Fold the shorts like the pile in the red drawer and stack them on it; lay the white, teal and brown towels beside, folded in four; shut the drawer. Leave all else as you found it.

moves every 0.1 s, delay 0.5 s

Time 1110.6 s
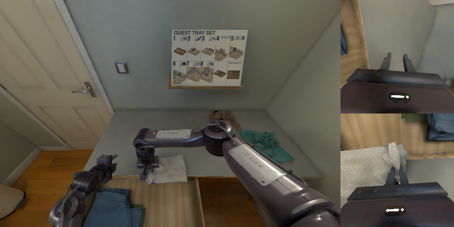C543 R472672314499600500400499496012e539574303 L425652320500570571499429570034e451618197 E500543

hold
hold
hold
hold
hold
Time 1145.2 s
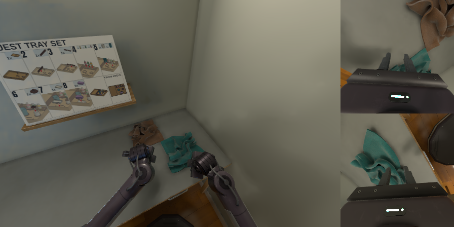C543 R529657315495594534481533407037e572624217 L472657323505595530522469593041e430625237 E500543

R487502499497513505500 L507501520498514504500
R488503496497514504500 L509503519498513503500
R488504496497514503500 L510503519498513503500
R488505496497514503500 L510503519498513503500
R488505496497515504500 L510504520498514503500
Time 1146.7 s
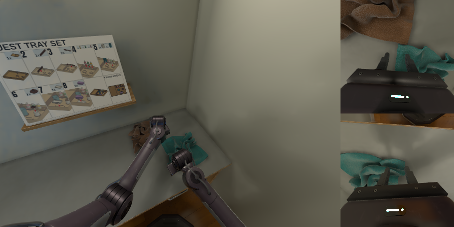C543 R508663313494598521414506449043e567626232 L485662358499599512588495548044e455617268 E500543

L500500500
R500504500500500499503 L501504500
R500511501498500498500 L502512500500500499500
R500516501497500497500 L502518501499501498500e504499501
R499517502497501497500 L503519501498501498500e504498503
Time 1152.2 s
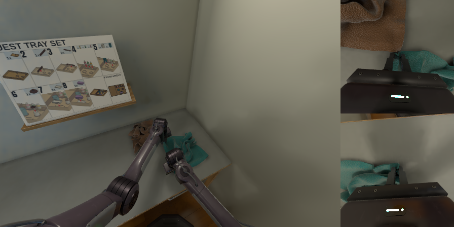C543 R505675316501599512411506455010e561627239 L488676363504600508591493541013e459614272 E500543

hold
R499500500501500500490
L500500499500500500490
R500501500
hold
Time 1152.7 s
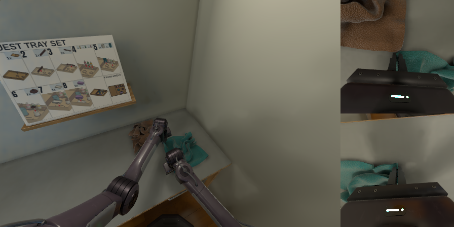C543 R505675316501599512411506455004e561627239 L488676363503600508591494541005e459614272 E500543

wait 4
Le497499503
hold
Le493498505
Le490497507
L499500500
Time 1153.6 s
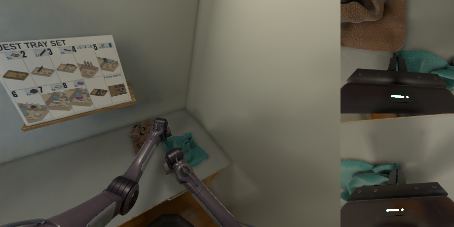C543 R505675316501599512411506455003e561627239 L488676363503600508591494541004e459614272 E500543

Le494496509
Le492494511
Le492493512
Le493491512
Le493490513
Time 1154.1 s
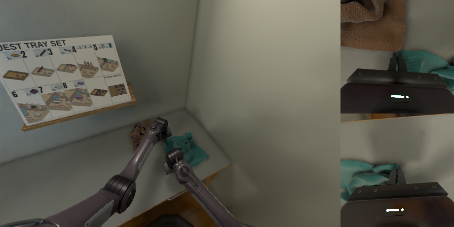C543 R505676316501599512411506455003e561627239 L488676363503600508591494541004e456614274 E500543

Le493489514
Le493488515
Le493487516
Le493486516
Le494484516
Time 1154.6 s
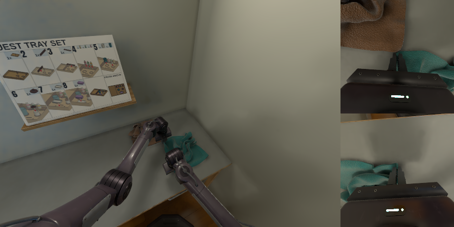C543 R505675316501599512411506455003e561627239 L488676363503600508591494541004e452611278 E500543

Le494483516
L500500499e495483515
Le497483514
Le498483514
Le499483513
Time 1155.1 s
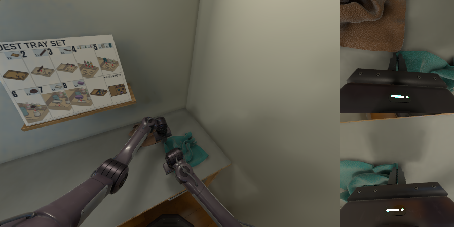C543 R505675316501599512411506455003e561627239 L488676363503600508591494541004e448605285 E500543

Le500484511
Le501484510
L500500499e502484510
Le503484509
R500500500 Le503485508
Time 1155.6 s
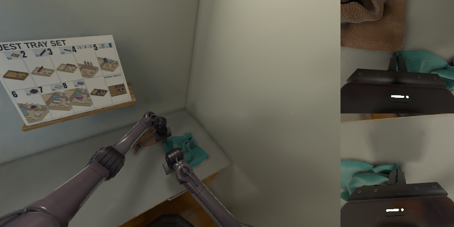C543 R505675316501599512411506455003e561627239 L488676363503600508591494541004e445597293 E500543

R500495501502498500500 L498494498501499500500
R501487502506496500500 L497486497502499499500
R502481502508495500500 L497481496502498499500
R502480502508495500500 L497479494502497499500
R502480502508494499500 L498479495502498498500
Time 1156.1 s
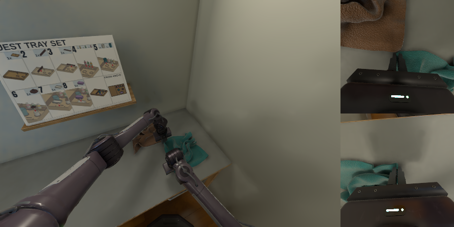C543 R505676316501599512411506455003e561627239 L488676363503600508591494541004e444589298 E500543

R501480502508494499500 L497480496501498498500
R501481503507495499500 L496480496501497499500
R502481503507495499500 L496480496502497499500e488494501
R502480502508494499500 L497480496502497499500e487492501
R502480502508494499500 L496480496502497499500e488490502
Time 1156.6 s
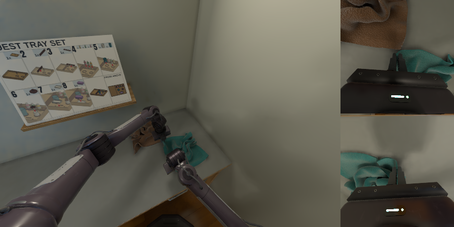C543 R506668317500597522414511450003e568626239 L486668362504599511590491544004e436587298 E500543

R506480502508493498500 L492479496504495497500e478488499
R510478501507491497500 L485478497506491494500e466487495
R513478500507490496500 L481477496507488493500e461486491
R514478500507490496500 L480477496507488492500e463485489
R514477501507490496500 L480478497507488492500e466488486
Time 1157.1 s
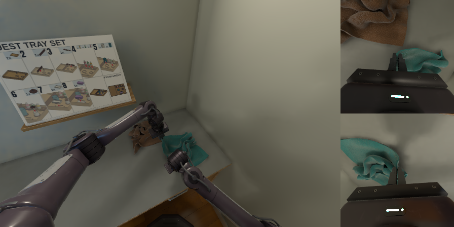C543 R507657318498593536420521444003e577623243 L484658360506599515587487548004e428585298 E500543

R514478501507490496500 L480478497507488493500
R514478501507490495500 L481477497507488493500
R514478500507490495500 L480477498507488493500
R514477500507490496500 L480478498507488492500
R514477500507490496500 L480477497508488492500
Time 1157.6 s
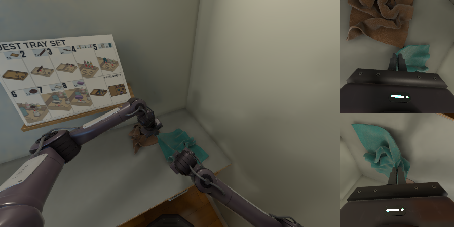C543 R513646320496587549432533435003e588619244 L476646358513595527576473559004e410577294 E500543

R514478500507490496500 L480477497508487493500
R514478500507490496500 L480477497507488493500
R510485499506493497500 L486484498505492495500
R504494499 L494493499
hold
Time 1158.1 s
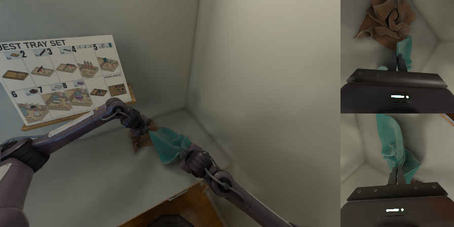C543 R520633321492581559448547428003e595616238 L465633357517589543556455570004e394575283 E500543

hold
hold
R500499498
hold
L501499498
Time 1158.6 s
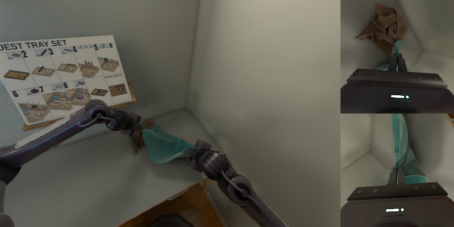C543 R526624321488575565462557428003e595616229 L457624357517582555538443573004e385573274 E500543

L501499498
hold
hold
hold
hold
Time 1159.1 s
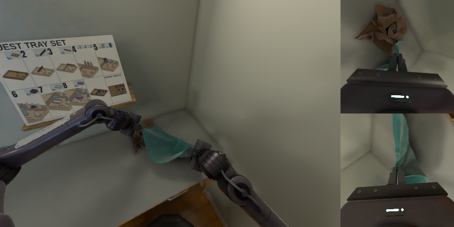C543 R526624321488575565462557427003e595616228 L456624357517582555538443573004e385572274 E500543

hold
hold
hold
hold
hold
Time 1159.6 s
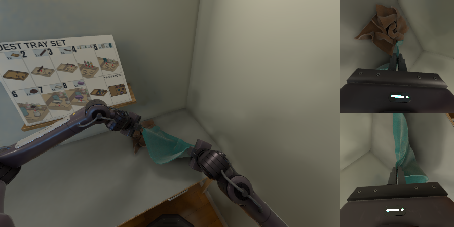C543 R526624321488575565461557427003e595616228 L457624356517582555538443573004e385572274 E500543

hold
hold
hold
hold
hold
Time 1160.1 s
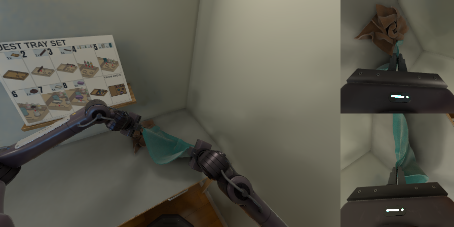C543 R526624321488575565461557427003e595616228 L457624356517582555538443573004e385572274 E500543

hold
R500497499e495501499 L501496499
R500491499e495495499 L501490499e500491501
R500484498e496486499 L500483499e500483501
R501478498e496482499 L500478499e500479501
R501474499e492484500 L500474498e501479502
R500476499e493484501 L501476498e501480502
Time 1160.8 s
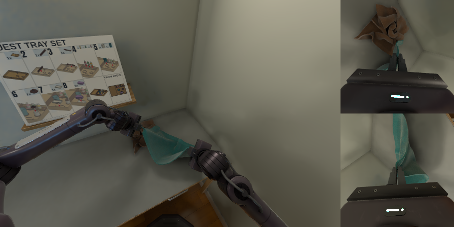C543 R526624321488575565462557427003e595617228 L457624356517582555538443573004e385572274 E500543

R500479499e497482501 L501479499e501481501
R500481499e499481501 L501481500e501482500
R501480499e498481500 L500480499e501481500
R500480498e498481500 L500479498e500480500
R500481498e498481500 L500479498e501481501
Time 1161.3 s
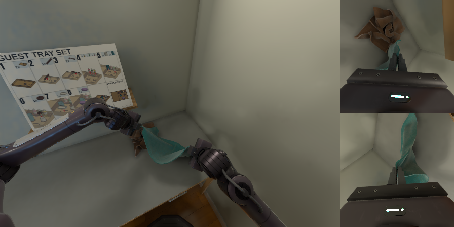C543 R526622321488575565461557427003e592619228 L456622357517582555538443573004e385572274 E500543

R501481499e498481500 L501480499e501481501
R500482499e499480500 L501482499e501481501
R500487498e504479501 L501487499e501483499
R501494498e503488501 L500494499
R501498499500499500500e498499500 L500498499
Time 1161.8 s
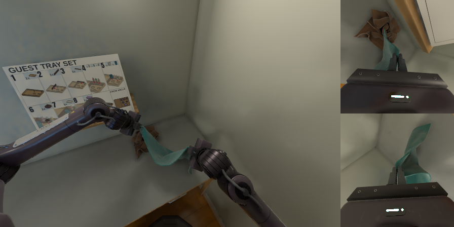C543 R526623321488575565461557427003e592619228 L456622356517582555538443573004e385572274 E500543

Re495503500
Re497501501
Re499501502
Re497502501
Re496502500
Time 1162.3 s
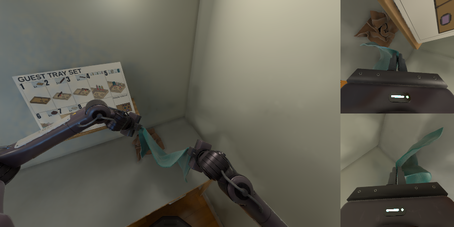C543 R526625321488575565462557427003e594616228 L456624357517582555539443573004e385572274 E500543

R500500498
R500500498
hold
hold
hold
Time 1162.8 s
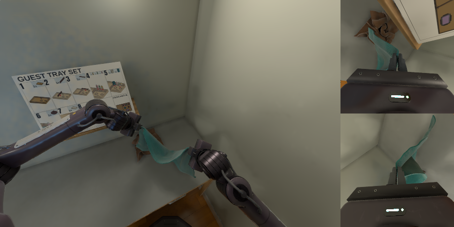C543 R526624321487575565462557427003e594617228 L457624357517582555538443573004e385572274 E500543

B494499505
B482498514
L501498496 B468497525
L500496492 B456496533
B447495540
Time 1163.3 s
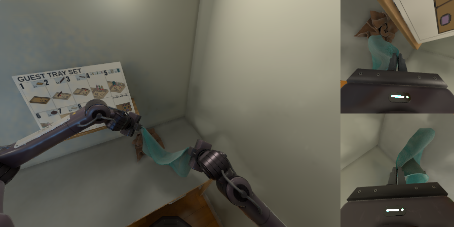C543 R526624321487575565462557427003e594617228 L457624357517582555538443573004e385572274 E500543

B442494544
B442493545
B444493544
B449493540
B457495533
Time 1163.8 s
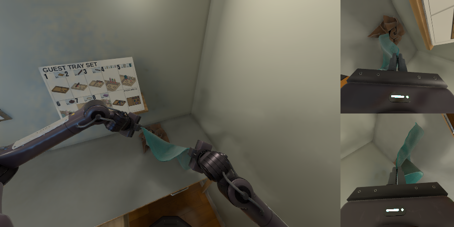C543 R526624319487575565462557427003e596615227 L457624355517582555539443573004e385571276 E500543

B468497525
B482498515
B494500506
B497508503
B493520507
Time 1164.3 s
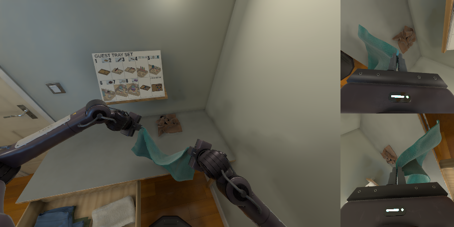C543 R526624322487575565462557427003e594617230 L457624357517582555538443572004e386572279 E500543

B486532512
B481541516
B477548519
B475552521
B475553521
